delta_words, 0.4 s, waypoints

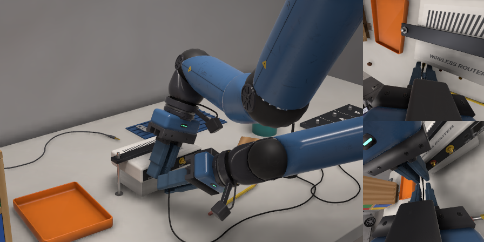R -15 549 960, -82 45 35, 57 64 51, 14. L -33 538 991, -30 91 -27, 69 41 60, 15. Camera 611, 1 39 92, 100 -3 0

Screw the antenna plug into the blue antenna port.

R right 44 up 24 near 18 open 33 L right 7 up 43 away 6 tipaway 6 tipright 7 open 32
